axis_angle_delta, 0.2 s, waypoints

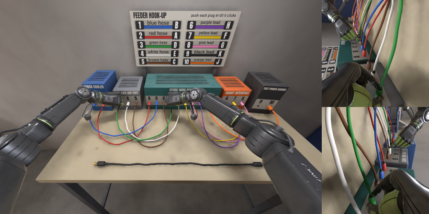R 715 -52 67, 73 5 -68, -7 100 -1, 6, tips 18 32 124, 17 62 126, 6 45 63, -10 43 55, -22 42 51. L 708 266 67, 73 -1 -68, 3 100 1, 6, tips 17 -33 123, 19 -63 125, 6 -45 62, -10 -43 56, -22 -42 51. Base. Camera 111 3 515, 79 1 -62, 1 -100 0

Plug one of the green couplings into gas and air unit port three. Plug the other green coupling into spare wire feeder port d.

right position: -1.0 -0.1 2.6; rotation: -0.04 0.07 -1.00 1.2; gripper: 1.6; thumb: -0.2 -0.7 0.0; index: -0.1 0.8 0.0; middle: 0.0 -0.2 0.5; ring: 0.0 -0.2 0.4; little: 0.1 -0.3 0.4
left position: -1.0 -0.1 2.5; rotation: -0.12 -0.24 0.96 1.0; gripper: 1.5; thumb: -0.2 0.7 0.0; index: -0.3 -0.6 0.0; middle: 0.0 0.1 0.6; ring: 0.0 0.1 0.4; little: 0.0 0.2 0.3
